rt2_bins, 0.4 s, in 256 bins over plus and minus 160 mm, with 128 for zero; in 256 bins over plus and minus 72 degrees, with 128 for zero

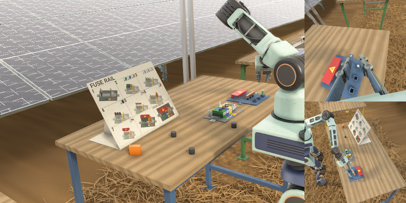R 415 -583 961, 36 -61 -71, -86 -52 0, 28. Base. Camera -370 1098 1491, 65 -69 -32, -74 -66 -8

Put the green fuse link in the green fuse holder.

0 127 126 123 128 128 127 204 128 128 128
